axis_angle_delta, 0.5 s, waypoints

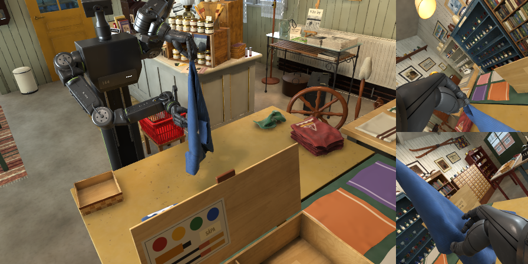R 581 152 309, 83 54 -10, 55 -84 0, 42, tips 13 17 105, 17 87 105, 4 55 106, -10 58 102, -23 52 92. L 641 140 572, 27 27 -92, -66 -65 -39, 0, tips 10 -40 103, 18 -38 104, 3 -43 106, -11 -38 102, -23 -40 92. Base. Camera 1544 -347 888, -75 41 -52, 51 85 -8

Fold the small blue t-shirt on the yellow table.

right gripper: 2.8; thumb: 0.0 0.9 0.0; index: 0.0 0.0 0.0; middle: 0.0 -1.1 0.0; ring: 0.0 -1.2 0.0; little: 0.1 -1.2 0.0
left position: 0.0 0.0 0.0; thumb: 0.9 -3.4 -2.5; index: -0.3 1.8 -1.2; middle: 0.1 1.3 -0.8; ring: 0.0 -0.1 0.0
base: 0.0 0.0 0.0
